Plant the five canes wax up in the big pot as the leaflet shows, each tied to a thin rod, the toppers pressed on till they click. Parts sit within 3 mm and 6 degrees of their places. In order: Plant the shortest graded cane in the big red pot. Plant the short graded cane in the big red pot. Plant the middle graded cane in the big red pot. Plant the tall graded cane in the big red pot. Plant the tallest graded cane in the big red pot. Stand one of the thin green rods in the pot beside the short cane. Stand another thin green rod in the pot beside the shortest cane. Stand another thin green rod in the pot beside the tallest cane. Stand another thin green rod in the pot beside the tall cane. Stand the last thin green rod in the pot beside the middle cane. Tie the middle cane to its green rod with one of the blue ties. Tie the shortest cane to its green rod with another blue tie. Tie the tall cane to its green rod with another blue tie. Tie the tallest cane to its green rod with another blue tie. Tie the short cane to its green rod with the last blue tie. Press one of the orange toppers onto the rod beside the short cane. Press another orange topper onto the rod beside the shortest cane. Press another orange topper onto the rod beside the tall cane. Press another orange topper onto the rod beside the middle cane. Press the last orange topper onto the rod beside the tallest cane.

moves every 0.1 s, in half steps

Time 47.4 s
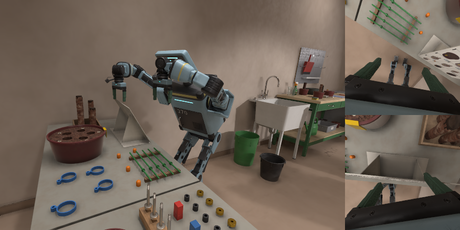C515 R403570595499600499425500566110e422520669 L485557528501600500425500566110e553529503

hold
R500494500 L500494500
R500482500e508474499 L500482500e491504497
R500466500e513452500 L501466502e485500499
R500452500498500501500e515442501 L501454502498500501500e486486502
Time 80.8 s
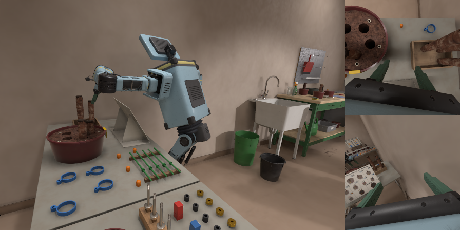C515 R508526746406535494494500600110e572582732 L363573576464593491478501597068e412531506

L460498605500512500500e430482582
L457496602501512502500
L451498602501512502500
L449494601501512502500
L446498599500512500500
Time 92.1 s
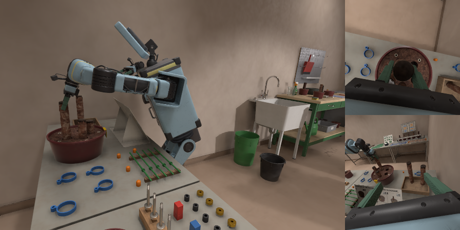C515 R390526658438534430425500566110e445582693 L355567496468593482452500588045e427522451

hold
hold
L503516501
L501536502
L500556500
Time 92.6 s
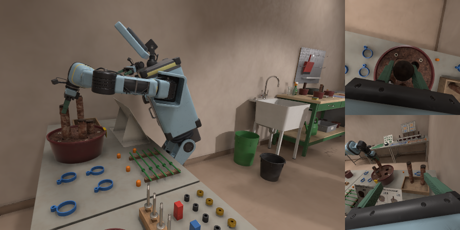C515 R390526658438534430425500566110e445582693 L355571496468593482452500588045e427524451

L500560500
L502552499
L500538500
L500524500
L501518502
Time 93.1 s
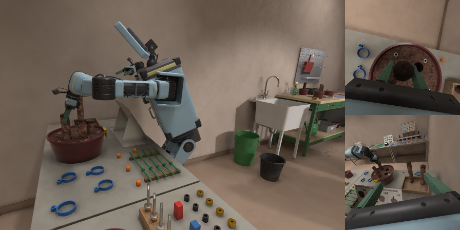C515 R390526658438534430425500566110e445582693 L355584496468593482452500588045e427531450

L501508502
L500506500
hold
hold
L500508500500502500519
hold
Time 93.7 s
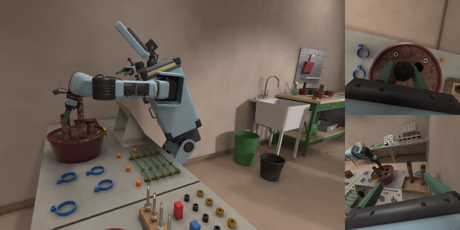C515 R390526658438534430425500566110e445582693 L355585496468593482452500588053e427531450

hold
hold
R491504497499498498496 L500488500
R473510488496496495500 L500466500
R448518477493492490493 L502438493500498500500
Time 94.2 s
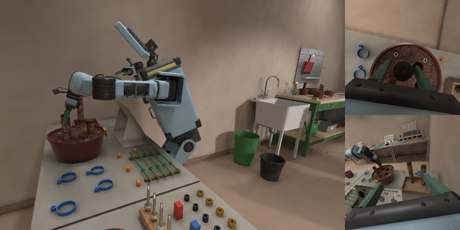C515 R388527657439535429424502565106e445581693 L355582496468593482453500588064e427530450

R426528467491488486500 L506414481499496503500e514452491
R414534461493488483493 L515422455496492508500
R410538456496490482500 L527450422493484511500
R409538454502492480492 L536478398490480514500
R409540454506492481500 L538486389488480516500
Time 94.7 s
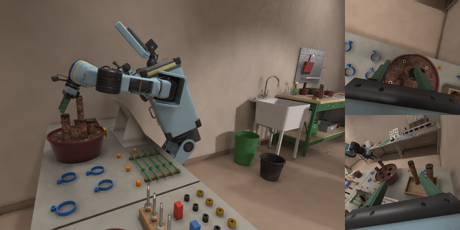C515 R365536646453540421419517557084e440574696 L360566481463589474444500583064e436522441

R419538459510494484493 L534490398490482514500
R436534470511498488500e478426524 L527492422490484509500
R446528475511500490500e482418523 L523492436492486507500
R450528476511500490494e478418516 L523492440492488507500
R454524481512502492500e472438505 L519494448494490506500
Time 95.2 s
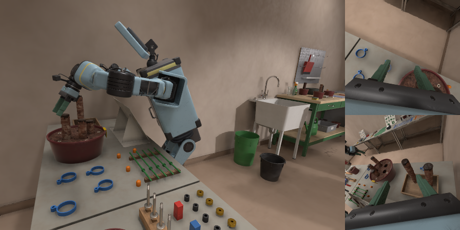C515 R348545638462553424420522556071e432553701 L367564459459583462433501574064e450523431

R457524484513504494500e463472491 L515498455494492506500
R460520486513502494500e452506476 L514496460494492506500
R462520485513502494500e442524464 L515494462495492504500
R454526481517504494500e435530456 L513498462495492504500
R438540476525506492503 L513498462495492504500
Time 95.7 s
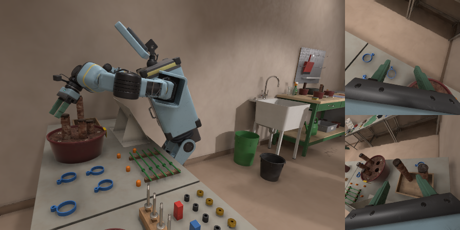C515 R336551634464564433423519560071e419554695 L371563448458578454427501568064e457525428

R425544476533508491500 L511494469495494504500
R424544478537510492500 L506496481
R430542485536512495496
R438542491532512496500
R453542496527508498500
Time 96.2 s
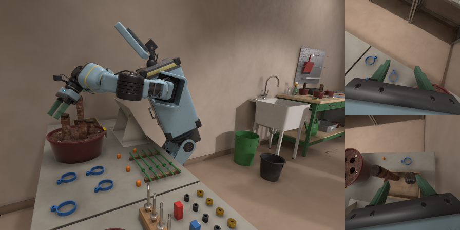C515 R318563629465584458429505570070e399554678 L373562444458577452425501567064e459525426

R475540500515504499500
R490532501506504500500
R499518503503502501500
hold
hold
